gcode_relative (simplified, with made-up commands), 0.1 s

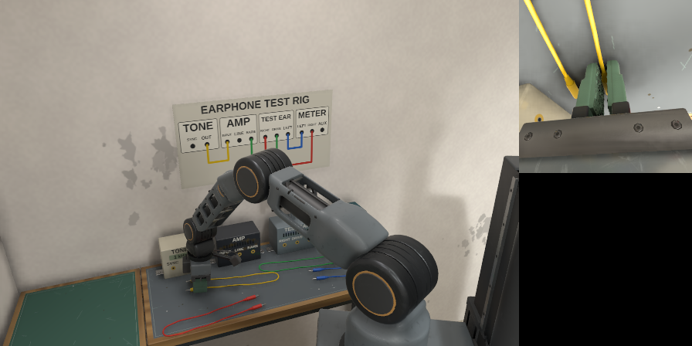R 527 -317 794, 8 3 -100, -35 94 0, 8. Base. Camera 170 579 1526, 18 -91 -38, -98 -18 -3

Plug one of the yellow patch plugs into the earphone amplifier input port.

G91 G1 X0.0 Y0.0 Z10.0 A0.0 B0.2 C-1.0 S0.3
